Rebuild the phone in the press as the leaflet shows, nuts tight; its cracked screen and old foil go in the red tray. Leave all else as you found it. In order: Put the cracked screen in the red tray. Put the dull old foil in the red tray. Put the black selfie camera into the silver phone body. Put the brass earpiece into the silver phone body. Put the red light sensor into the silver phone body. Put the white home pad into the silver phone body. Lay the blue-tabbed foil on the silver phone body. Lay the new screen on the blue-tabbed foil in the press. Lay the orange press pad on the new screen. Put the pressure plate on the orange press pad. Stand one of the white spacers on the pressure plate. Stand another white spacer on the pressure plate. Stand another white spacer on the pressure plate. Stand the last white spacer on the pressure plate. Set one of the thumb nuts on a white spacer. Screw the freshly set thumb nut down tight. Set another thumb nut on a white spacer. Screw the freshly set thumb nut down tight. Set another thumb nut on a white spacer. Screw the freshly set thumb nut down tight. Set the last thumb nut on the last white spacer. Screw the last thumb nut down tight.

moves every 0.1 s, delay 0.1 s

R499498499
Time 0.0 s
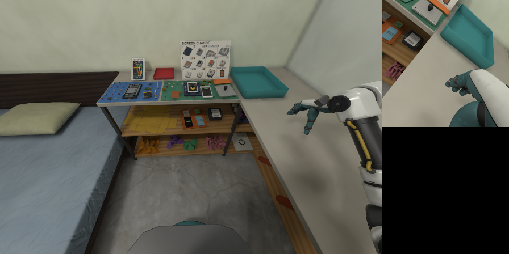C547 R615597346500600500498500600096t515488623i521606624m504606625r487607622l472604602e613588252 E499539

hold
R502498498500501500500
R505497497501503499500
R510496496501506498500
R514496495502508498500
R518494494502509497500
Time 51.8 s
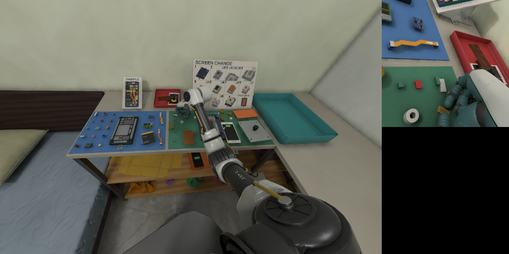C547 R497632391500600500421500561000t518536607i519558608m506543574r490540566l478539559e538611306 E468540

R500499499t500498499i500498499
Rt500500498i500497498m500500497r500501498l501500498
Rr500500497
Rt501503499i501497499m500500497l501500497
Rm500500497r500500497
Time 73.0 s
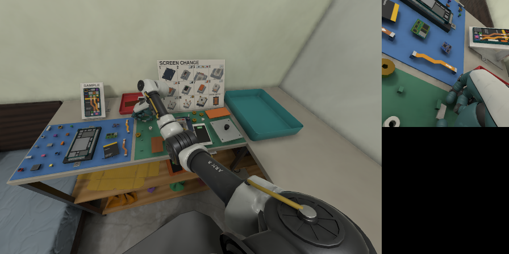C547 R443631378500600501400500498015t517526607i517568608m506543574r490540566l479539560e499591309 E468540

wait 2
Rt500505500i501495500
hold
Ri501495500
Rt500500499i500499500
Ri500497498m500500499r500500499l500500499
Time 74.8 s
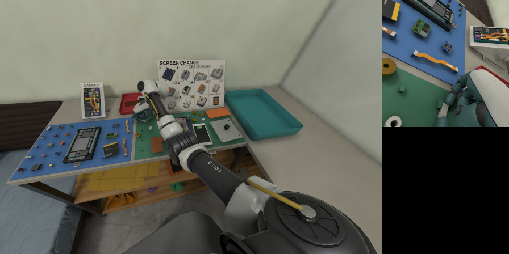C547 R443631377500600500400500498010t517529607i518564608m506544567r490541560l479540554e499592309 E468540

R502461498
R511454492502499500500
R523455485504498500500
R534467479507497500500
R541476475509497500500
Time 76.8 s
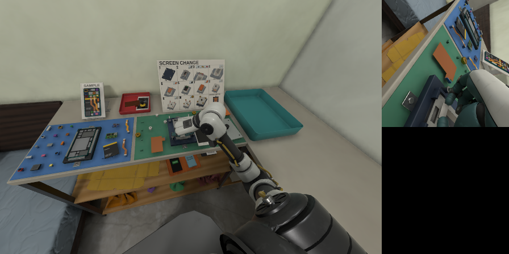C547 R498623347492592539402500482010t517529607i518564608m506544566r490542559l478541554e571619287 E468540

hold
hold
R499500501495498501500
R499501502491496502500
R500503502491496502500
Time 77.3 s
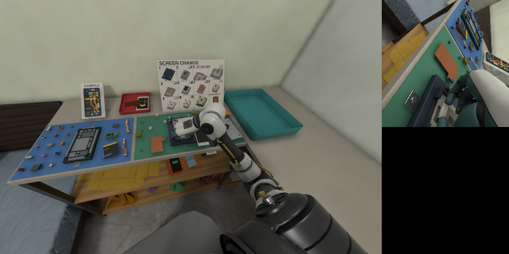C547 R498624347491593536402498480010t517529607i518564608m506544566r490542559l478541554e572618287 E468540

R500504500494497502500
hold
R499499498500500500500
hold
hold
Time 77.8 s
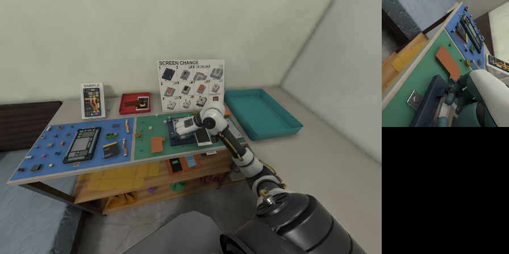C547 R498625347488595529403495477010t517529607i518564608m506544566r490542559l478541554e574616290 E468540

R500499499
hold
R499499499
R499499499
hold
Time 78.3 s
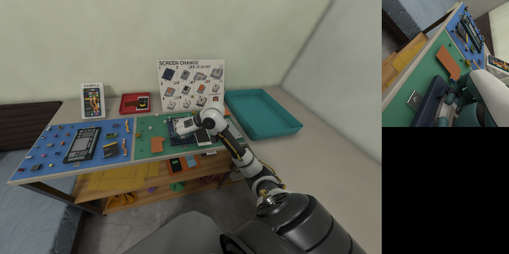C547 R498626347488595529403495477010t517529607i518564608m506544566r490542559l478541554e574616289 E468540

hold
hold
R500499499
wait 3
Rt500502499i501497499
Rt500501500i500499500
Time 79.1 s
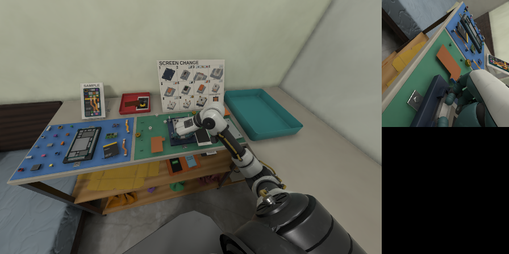C547 R498626347488595529403495477010t517529607i518564608m506544566r490542559l478541554e574616289 E468540

Rt500499500i500501500
Rt500497501i500503500
Ri500503500
Rt500497500
R500497499
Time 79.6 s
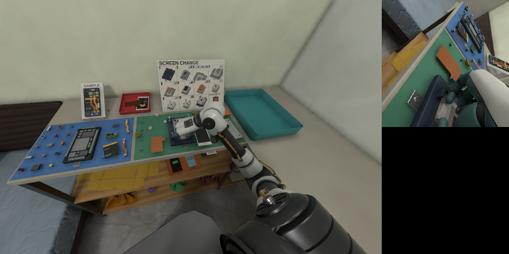C547 R498626347488595529403495477013t517527607i518566608m506544566r490542559l478541554e574616289 E468540

R500491499
R500483500498500499500t500498500
R498475501488500495500t500500499m500499503r500500502l500500502
R497471502479500492500t500501500m500499505r500499504
R497476502479500492500r500498503
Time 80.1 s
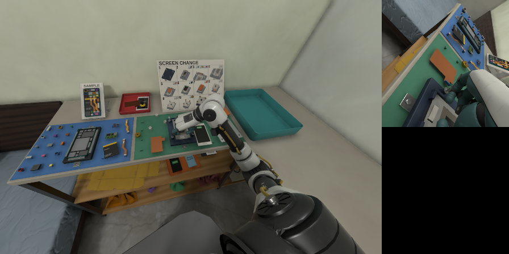C547 R498619348492598519403497478015t517526606i518567608m506544568r490542560l478541555e571614294 E468540

R498484501485499493500m500500504r500499503l500500502
R499491499492499496500m500500503r500500502
Rr500500502
Rr500500502l500500501
R500499499m500500501
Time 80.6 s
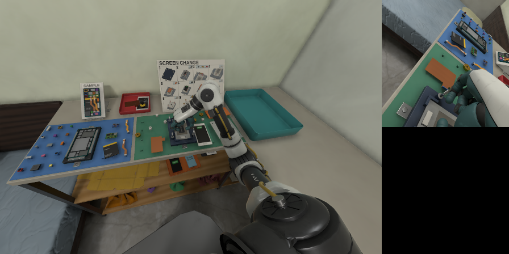C547 R498613347500600500403500477013t517527607i518567608m506543573r490540565l478541557e558611304 E468540

hold
Rl500499501
R500499499l501498502
R500499499500501500500
hold
hold
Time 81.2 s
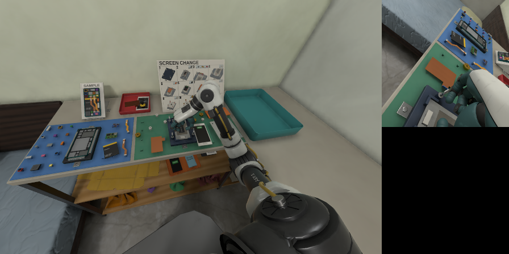C547 R498614347500600500402500478013t517527607i518567608m506543574r490540566l479539559e558611303 E468540

R500500499500504500500
R501502500500510500500
R502504500500518500500
R503506501500525500500
R504508501500530500500
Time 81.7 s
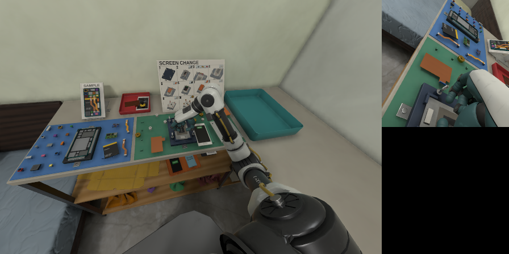C547 R499616348500600499400500496013t517527607i518567608m506543574r490540566l479539560e562612301 E468540

R504509501501532500500
R504509501501533500500
R504509501500533500500
R504508501500532499500
R503508501500529499500
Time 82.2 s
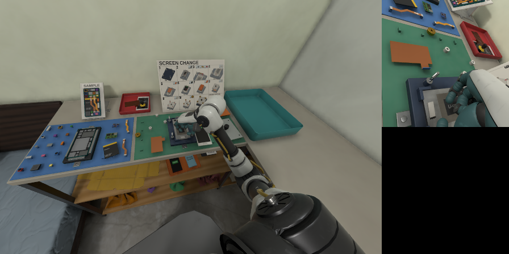C547 R501621349499600500414500551013t517527607i518567608m506543574r490540566l479539560e565619291 E468540

R502506500500522499500
R502504500500515499500
R501503500
R500505499
R500504499501500500500
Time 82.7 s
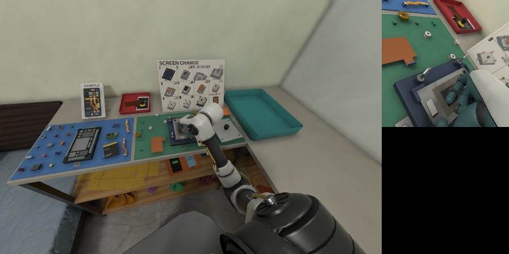C547 R502624350500600499432500574013t517527607i518567608m506543574r490540566l479539560e554627283 E468540

R499503499
R497500499
R494500500
hold
R497498499
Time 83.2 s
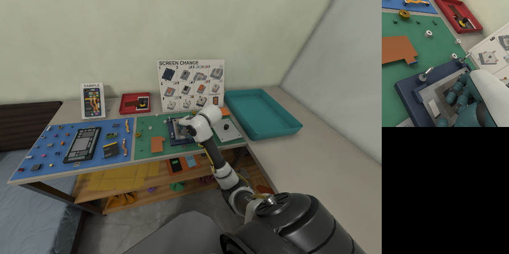C547 R501626351500600500432500574013t517527607i518567608m506543574r490540566l479539560e551628282 E468540

R500495497
R501491496500501500500
R501490496500504500500
R499492497500509500500
R497492496500516500500
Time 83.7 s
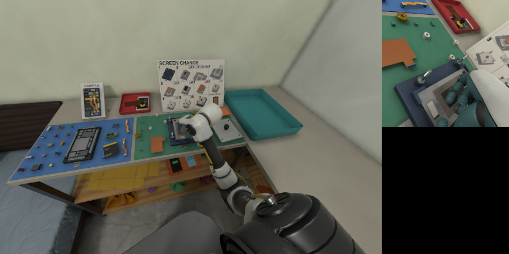C547 R501623349500600500435500576013t517527607i518567608m506543574r490540566l479539560e550628282 E468540

R496489495500523500500
R496488493500526499500
R497488493500525499500
R498491494500520499500
R499493496500514499500
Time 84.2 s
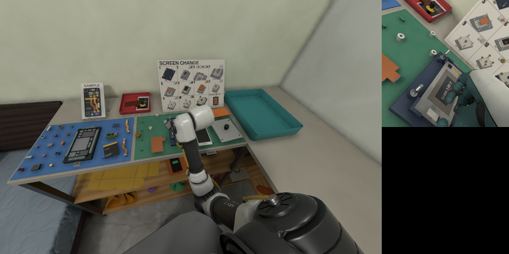C547 R500619347499600500470500595013t517527607i518567608m506543574r490540566l479539560e525630276 E468540

hold
hold
hold
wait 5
R500497499
hold
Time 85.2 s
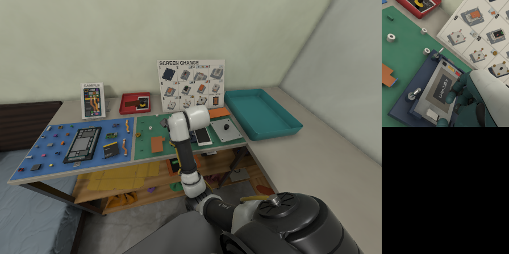C547 R500618347500600500478500598013t517527607i518567608m506543574r490540566l479539560e518629274 E468540

hold
hold
R498502496500497500500
R496505493500493500500
R494509489500487500500
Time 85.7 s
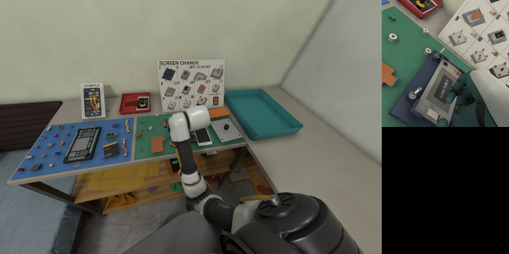C547 R500619346500600499475501597013t517527607i518567608m506543574r490540566l479539560e518629274 E468540

R493511487501484500500
R494511488500486500500
R495507491500489501500
R497505496
R498504498500498500500
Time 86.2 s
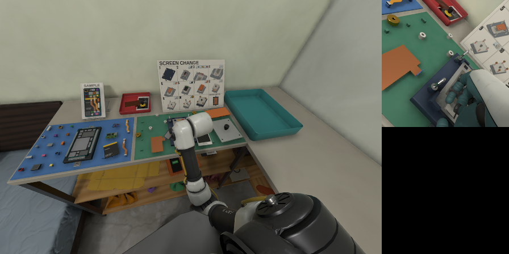C547 R497624342500600500454500589013t517527607i518567608m506543574r490540566l479539560e523632269 E468540

R499502499
hold
hold
hold
R500499499500494500500
R501499500501487500500
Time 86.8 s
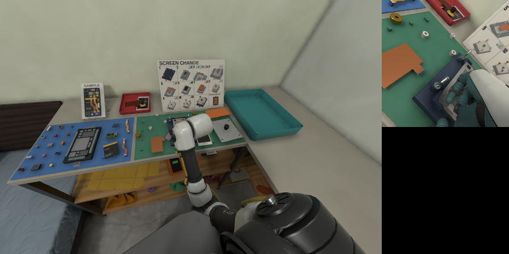C547 R497625342500600500454500589013t517527607i518567608m506543574r490540566l479539560e524632268 E468540

R502500501501484500500
R502500501500485500500
R501500500500491500500
R500500499
R502500499
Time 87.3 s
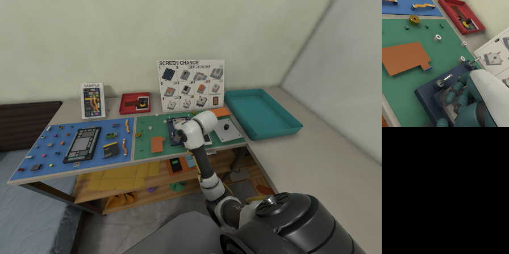C547 R498626342500600500435500576013t517527607i518567608m506543574r490540566l479539560e537632273 E468540

R504499499
R504498499
hold
R499494499
R498490500500499500500
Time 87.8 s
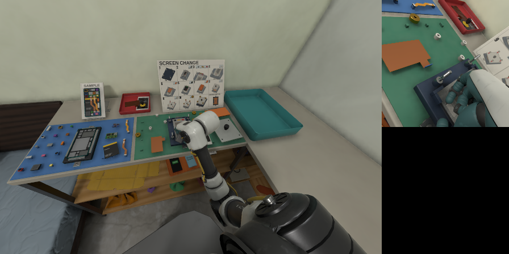C547 R499626343500600500435500576013t517527607i518567608m506543574r490540566l479539560e541632274 E468540

R499485503
R502484507500498500500
R503483510500498500500
R503484510500498500500
R502489505
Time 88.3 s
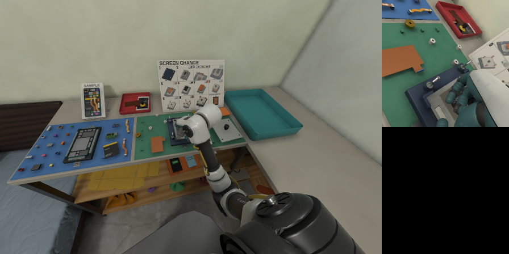C547 R500620346500600500433500575013t517527607i518567608m506543574r490540566l479539560e544629282 E468540

R500494501500499500500
hold
hold
hold
R500495499e505496500
R500488499501500501500e504489499
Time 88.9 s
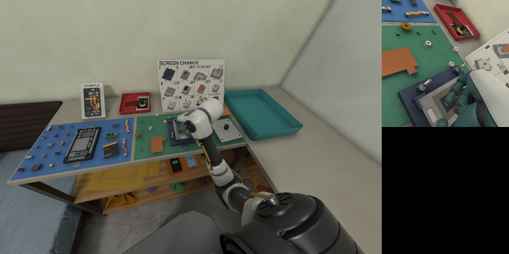C547 R500617347500600500432500574013t517527607i518567608m506543574r490540566l479539560e546627285 E468540

R500480498e502482497
R499475498e499477498
R499472498e497474500
R499473499e498474500
R500475499e500475498
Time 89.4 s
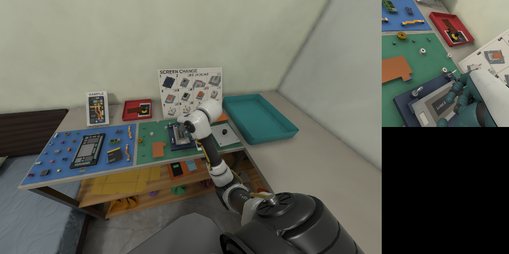C545 R498617351499600501432499573013t517527607i518567608m506543574r490540566l479539560e543627288 E468540

R500478499e501477497
R500477499e500477497
R499477499e500477497
R499478499e500477497
R499480498e501478496
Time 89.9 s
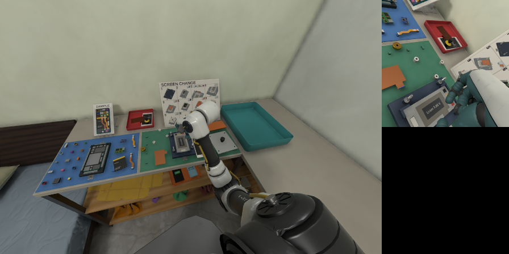C543 R495617355499600501432499573013t517527607i518567608m506543574r490540566l479539560e539627292 E468540

R500479498e501477497
R500479499e501477497
R499477499e501477498
R499478499e501477498
R500479499e501477498
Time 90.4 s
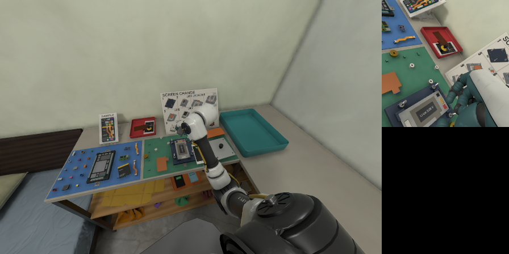C542 R493619358499600501432499573013t517527607i518567608m506543574r490540566l479539560e536628293 E468540

R500483499500500499500e503479496
R499488499e503483495
Re503491496
hold
hold
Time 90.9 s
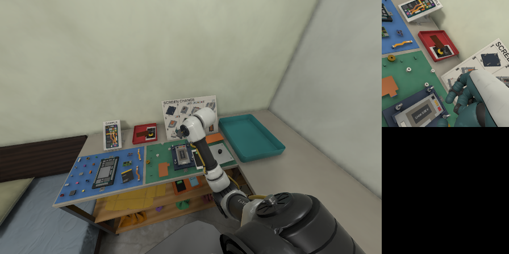C541 R492622360500600500432500573013t517527607i518567608m506543574r490540566l479539560e534629293 E468540

R499497499500500500500
hold
R499498498500499500500t500505500i500494500
R496501498500495500500
R491506499500489499500
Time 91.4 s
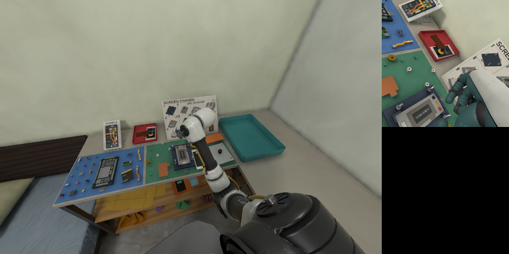C541 R492622360500600500432500573012t517527607i518566608m506543574r490540566l479539560e534629293 E468540

R483514499499479499500t500502500
R476520499498470498500
R473524499499465498500t500499499i500497499m500500499l500500499
R472525499499464498500t500501500i500500499m500501500l500501500
R472526498499463498500
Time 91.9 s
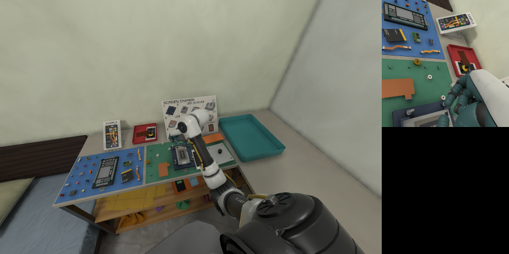C541 R483631360503600499408503540005t517532607i518561608m506543574r490540566l479539559e531627295 E468540

R472527498500464498500i500501500m500500501l500500501
R473534498501464498500
R476541498501468498500
R483549498501478498500
R492550498501490499500
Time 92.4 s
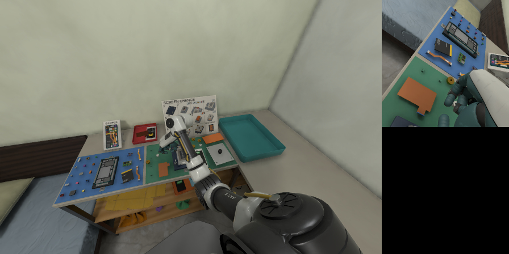C541 R469649360507600501403508478004t517533607i518561608m506543574r490540566l478539560e516623299 E468540

R499541498
R500527498501499500500
R500512499
hold
hold
